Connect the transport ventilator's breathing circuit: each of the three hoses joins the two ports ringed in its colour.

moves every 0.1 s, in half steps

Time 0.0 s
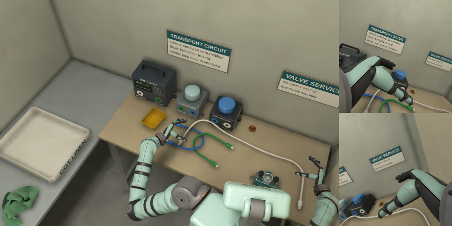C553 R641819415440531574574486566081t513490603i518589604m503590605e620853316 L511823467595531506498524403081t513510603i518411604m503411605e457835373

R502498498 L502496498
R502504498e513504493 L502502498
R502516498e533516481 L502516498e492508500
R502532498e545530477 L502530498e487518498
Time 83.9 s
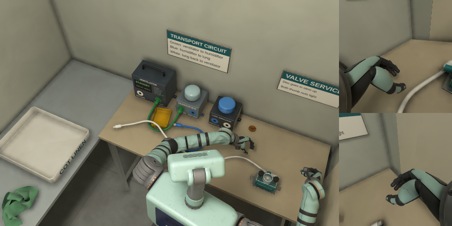C553 R651841420474566571597517519023t513522604i520557606m505557605e619855329 L598877470541584465427507432030t513482604i520439605m505439605e491844456

L522508442516488516500t500499500i500503500m500503500
L526512441518486519500t500499500i500501500m500501500
L529520450513490512500t500495499i500503499m500503499
L530532460507496505500t500500501i501500500m500501500
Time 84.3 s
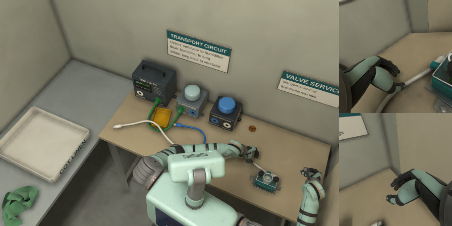C553 R651841420474566571597517519023t513522604i520557606m505557605e619855329 L605882458533592479433507426025t513480604i520442605m505442605e500848449

L520536474t500496500i500502500m500503500
L510532489t500501501i500500501m500500501
L503518496t500497500m500501500
Lt500501500m500499500
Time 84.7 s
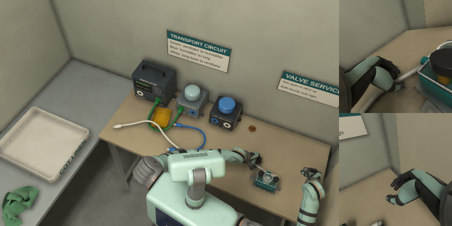C553 R651841420474566571597517519023t513522604i520557606m505557605e619855329 L608888454532593480433507426022t513478604i520443605m505444605e504849444

L496500499m500498500
Lt499498500i500504500m500502500
Lt499496500i500506499m500504500
Li500506500
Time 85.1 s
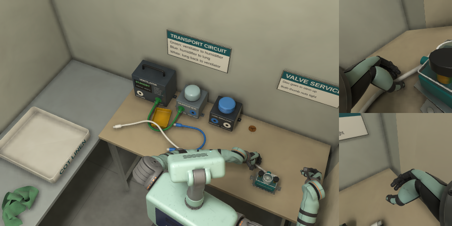C553 R651841420474566571597517519023t513522604i520557606m505557605e619855329 L608888454532593480433507426019t513477604i520446605m506445605e504849444

Lt499496500i500506500m500504500
Lt500496500m500504500
Lt500496500i500506500m500504500
Lt500496500i500506500m500504500
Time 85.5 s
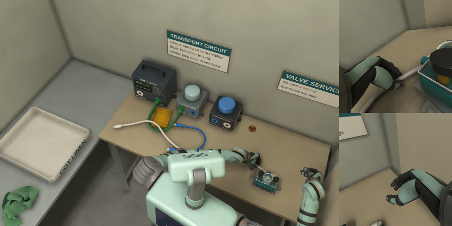C553 R651841420474566571597517519023t513522604i520557606m505557605e619855329 L608888454532593480433508426010t513472604i520452606m506448605e504849444

Lt500495500i500506500m500504501
Lm499504500
Lt499493499i499501499m499505500
Lt499491499m499506499
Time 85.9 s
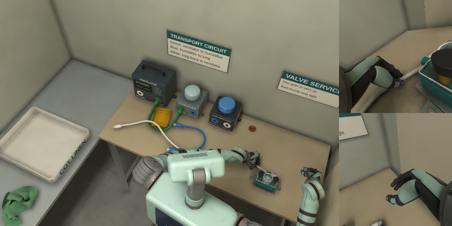C553 R651841420474566571597517519023t513522604i520557606m505557605e619855329 L608888454532593480433508426007t513472606i520455606m505451606e503849445

Lt499496499m500506499
Lt500493498i499505499m500503499
Lt500488496i499509498m500506497
Lt501483494i498511497m499508496
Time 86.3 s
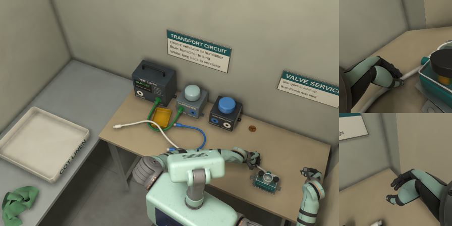C553 R651841420474566571597517519023t513522604i520557606m505557605e619855329 L608888454532593480433508426006t514472606i520455606m506452606e503849445

Lt501481493
Lt500480493i498509496m499508496
Lm499508496
hold
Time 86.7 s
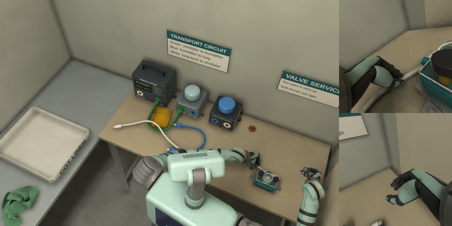C553 R651841420474566571597517519023t513522604i520557606m505557605e619855329 L608888454532593480433508426005t514472606i521457606m505452606e503849445

hold
hold
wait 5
L508502503
L517500508
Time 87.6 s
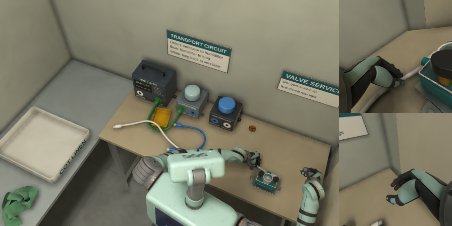C553 R651841420474566571597517519023t513522604i520557606m505557605e619855329 L609888455532593480433508426005t514472606i522457606m505452606e504848444

L522500513500494500500i496508497
L524500517498488500500
L522498519500482500500
L519498521500474500500
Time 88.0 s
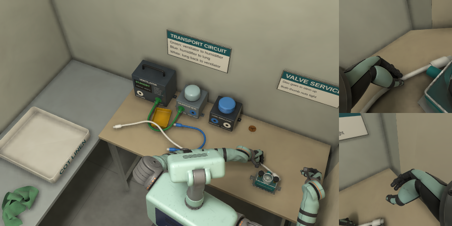C553 R651841420474566571597517519023t513522604i520557606m505557605e619855329 L614888458534593482439507421005t513472606i520457606m504452606e511846442

L517498523500472500500e535484483
L515500522502472500500e534476489
L511500524502470500500e535472493
L508498527500470500500e536468491
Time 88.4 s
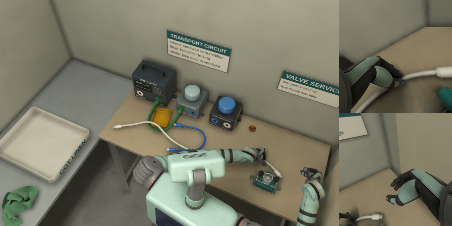C553 R651841420474566571597517519023t513522604i520557606m505557605e619855329 L618888463536593490457507410005t513472606i520457606m504452606e518841440

L508500529500476500500e534468491
L506498527500482500500e529472492
L502498516502490500500t501481494i498508497e517484494
L497498506t501480493i498509496e507492495
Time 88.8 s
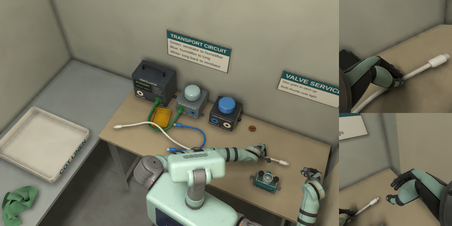C553 R651841420474566571597517519023t513522604i520557606m505557605e619855329 L620888468538593495470507405005t513472606i520457606m504452606e523836438

Lt501481494i498508497
Lt501480493i498509497
Lt501484495i498507498m501506497
Lt501483494m500507497
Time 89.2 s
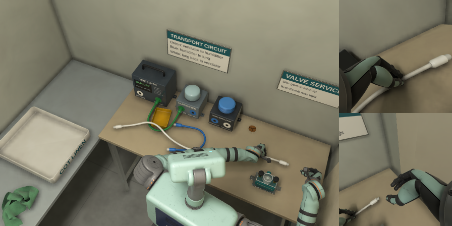C553 R651841420474566571597517519023t513522604i520557606m505557605e619855329 L620888468538593496470508405004t513472606i521458605m505452606e523836438

Lt501481493i497507497m500508496
Lt501479493i497507497m499509496
hold
L488496502
